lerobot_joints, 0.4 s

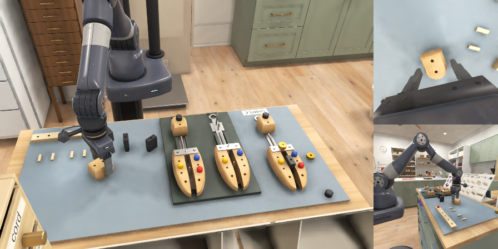R joints 19 51 70 0 59 50, 568 -173 46, 0 0 -100, -93 -36 0, 75. Torso joints 541. Base. Camera 1285 -153 766, -72 25 -64, 32 95 1
{"j1.pos": 18.8, "j2.pos": 50.9, "j3.pos": 70.0, "j4.pos": -0.2, "j5.pos": 59.0, "j6.pos": 50.1, "grip.pos": 68, "t1.pos": 540.7, "forward.pos": 0.0, "left.pos": 0.0, "turn_left.pos": 0.0}

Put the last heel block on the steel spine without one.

{"j1.pos": 18.7, "j2.pos": 52.8, "j3.pos": 70.6, "j4.pos": -0.2, "j5.pos": 56.6, "j6.pos": 50.1, "grip.pos": 68, "t1.pos": 540.8, "forward.pos": 0.0, "left.pos": 0.1, "turn_left.pos": 0.0}
